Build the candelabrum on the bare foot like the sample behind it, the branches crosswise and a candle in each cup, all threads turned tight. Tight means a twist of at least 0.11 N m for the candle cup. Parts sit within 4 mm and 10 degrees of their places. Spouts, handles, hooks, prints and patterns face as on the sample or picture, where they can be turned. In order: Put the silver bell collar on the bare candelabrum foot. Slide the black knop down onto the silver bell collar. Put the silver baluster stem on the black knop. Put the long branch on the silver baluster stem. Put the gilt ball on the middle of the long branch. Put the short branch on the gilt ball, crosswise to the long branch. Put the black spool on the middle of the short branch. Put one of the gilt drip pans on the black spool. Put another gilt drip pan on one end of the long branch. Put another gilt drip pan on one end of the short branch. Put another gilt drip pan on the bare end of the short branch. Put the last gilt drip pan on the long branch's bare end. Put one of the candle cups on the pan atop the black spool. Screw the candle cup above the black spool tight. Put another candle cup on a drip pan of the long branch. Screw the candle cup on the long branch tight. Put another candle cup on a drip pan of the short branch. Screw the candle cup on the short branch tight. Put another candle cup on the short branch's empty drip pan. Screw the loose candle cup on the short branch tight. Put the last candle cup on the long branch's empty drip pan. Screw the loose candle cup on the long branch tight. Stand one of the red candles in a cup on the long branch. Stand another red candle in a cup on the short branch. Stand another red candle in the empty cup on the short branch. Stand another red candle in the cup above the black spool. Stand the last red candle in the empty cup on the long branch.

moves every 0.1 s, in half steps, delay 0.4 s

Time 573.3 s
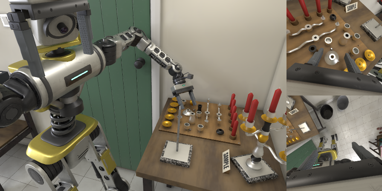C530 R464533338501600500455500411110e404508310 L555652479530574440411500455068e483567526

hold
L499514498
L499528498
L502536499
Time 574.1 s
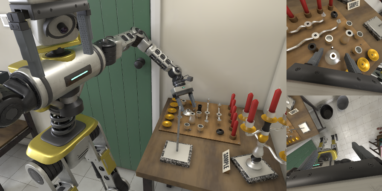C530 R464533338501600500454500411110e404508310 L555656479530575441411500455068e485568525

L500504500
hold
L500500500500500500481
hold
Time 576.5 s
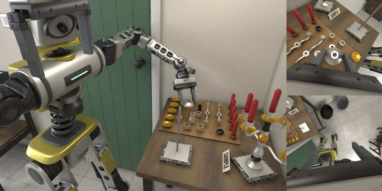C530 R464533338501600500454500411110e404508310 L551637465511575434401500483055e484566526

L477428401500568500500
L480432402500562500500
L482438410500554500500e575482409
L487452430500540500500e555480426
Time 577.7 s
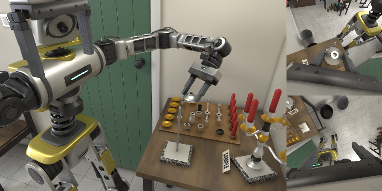C530 R464533338501600500455500411110e404508310 L539599416445575462443500582055e523563491

L488500491
L475502482
L461504475
L456504471
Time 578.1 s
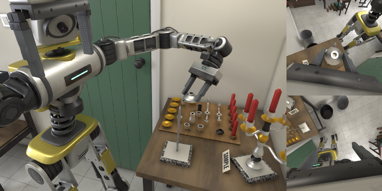C530 R464533338501600500454500411110e404508310 L539599415445575462443500582055e523563491

L461506475
L473508484
L488514491
L496522498
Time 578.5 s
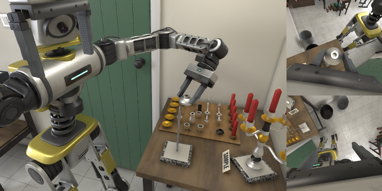C530 R464533338501600500454500411110e404508310 L533600411445575462443500582055e523563492

L500526500
L501522502
L500514500
L500504500
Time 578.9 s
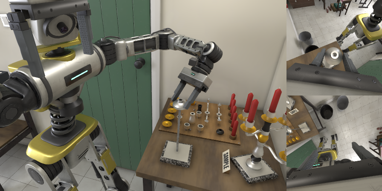C530 R464533338501600500454500411110e404508310 L528602408445575462443500582055e523564492

hold
hold
hold
L500516500
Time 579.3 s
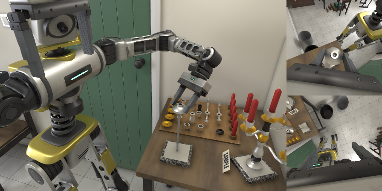C530 R464533338501600500455500411110e404508310 L528606408445575462443500582055e523566492

L500536500
L500558500e500512500
L500572500
L500578500
L500582500
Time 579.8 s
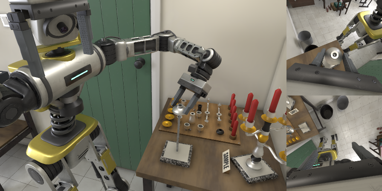C530 R464533338501600500455500411110e404508310 L528609408445575462443500582055e523566492

L500582500
L500582500
L500580500
L500580500e502528485
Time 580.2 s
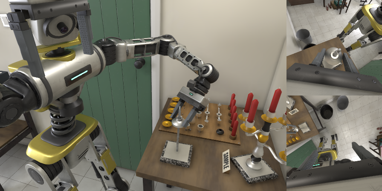C530 R464533338501600500454500411110e404508310 L528624408445574462443500582055e523570491

L500578500e503526482
L500572500e501528483
L500554500e501522486
L500534500
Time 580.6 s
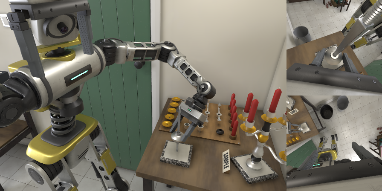C530 R464533338501600500454500411110e404508310 L528642408445574462443500582055e523577488

L500522500
L500518500500500500513
L500510500
hold
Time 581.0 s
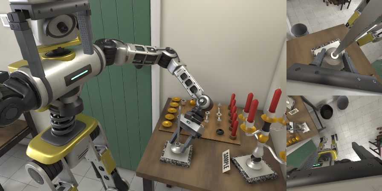C530 R464533338501600500455500411110e404507310 L528656408445574462443500582055e524583484

hold
hold
hold
L511486507
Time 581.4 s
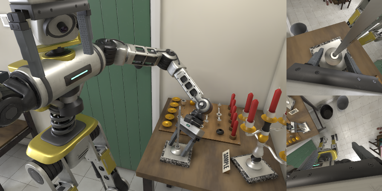C530 R464533338501600500454500411110e404507310 L528659408445574462443500582068e524585483

L523472514
L538456524500490500500
L549446531500478500500
L571446539500460500500
L588454544500444500500
L600474549500434500500
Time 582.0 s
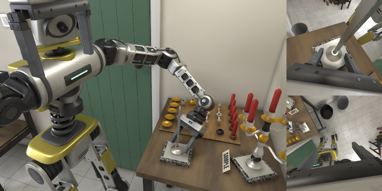C530 R464533338501600500454500411110e404507310 L531655410445574462443500582068e524584484

L606494550500430500488
L607512552500428500500
L607522552500428500482
L600530549500436500500e496504505
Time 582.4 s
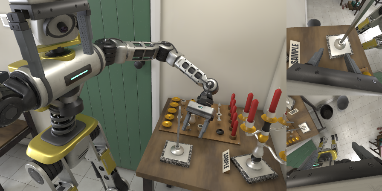C530 R464533338501600500455500411110e404507310 L548644418461575446419500558068e520578493

L588534544499444498500e502508496
L567528532499460498500
L544522522500474500500
L527516514502484499500
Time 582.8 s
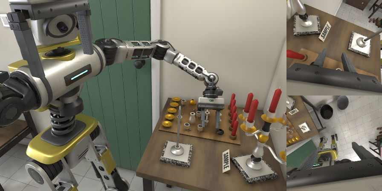C530 R464533338501600500454500411110e404507310 L570647430493575434400499510048e517578499

L517510508502490499500
L507506503
hold
hold
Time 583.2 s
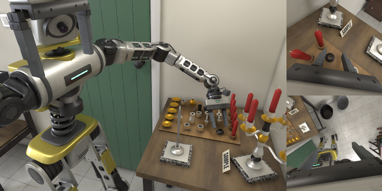C530 R464533338501600500455500411110e404507310 L584653436512574434402500481048e517580497

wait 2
L501514502
L501526502
L500530500
L500528500
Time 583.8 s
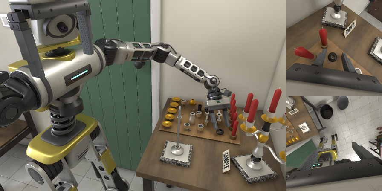C530 R464533338501600500454500411110e404507310 L585653437513575435402500480048e517581497

L499524498
L500518500
hold
L500502500
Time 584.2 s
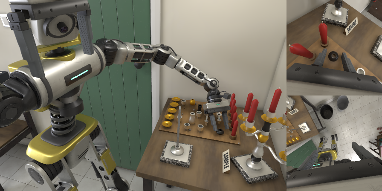C530 R464533338501600500454500411110e404507310 L585658437513575435402500480048e518583495

hold
L500500500500498500481
hold
L500500500500500500500
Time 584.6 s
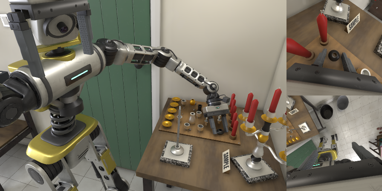C530 R464533338501600500454500411110e404507310 L585662437513575435402500480048e518586494

hold
L500500500500500500494
hold
hold
